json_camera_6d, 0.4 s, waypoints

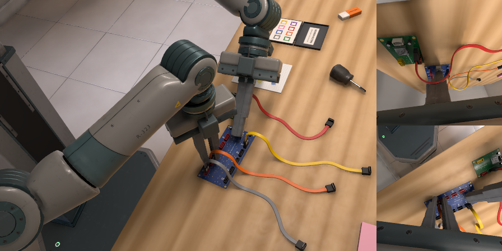R 46 63 774, 17 60 78, 89 -44 14, 14. L 109 12 805, -18 98 12, 91 21 -36, 0. Camera 683, -15 -60 -79
{"right": {"position": [0.046, 0.063, 0.774], "rotation": [-0.429, -0.670, 0.605, 0.887, -0.441, 0.140], "gripper": 0.014}, "left": {"position": [0.109, 0.012, 0.805], "rotation": [0.374, -0.047, 0.926, 0.911, 0.208, -0.357], "gripper": 0.000}}

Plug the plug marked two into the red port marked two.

{"right": {"position": [0.048, 0.066, 0.779], "rotation": [-0.428, -0.675, 0.601, 0.888, -0.438, 0.140], "gripper": 0.000}, "left": {"position": [0.108, 0.023, 0.825], "rotation": [0.365, -0.089, 0.927, 0.915, 0.220, -0.339], "gripper": 0.000}}
